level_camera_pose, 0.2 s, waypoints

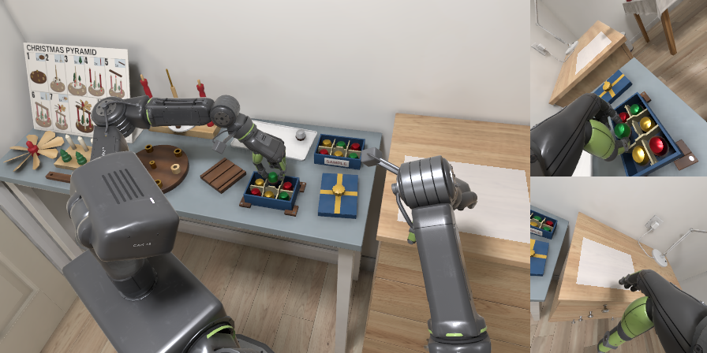R 237 620 454, 0 100 0, 72 0 70, 96, tips 15 -12 123, 21 106 124, 4 106 125, -13 107 122, -28 104 102. L -67 787 753, 3 100 -1, -95 3 31, 14, tips 15 -26 124, 16 -67 125, 6 -43 69, -10 -41 62, -22 -39 56. Base. Camera 848, -8 72 69, 99 11 0
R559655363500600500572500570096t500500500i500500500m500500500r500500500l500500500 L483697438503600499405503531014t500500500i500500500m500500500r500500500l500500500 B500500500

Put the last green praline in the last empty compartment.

L483699438503600499405503531000t500498500i500503499r500500501
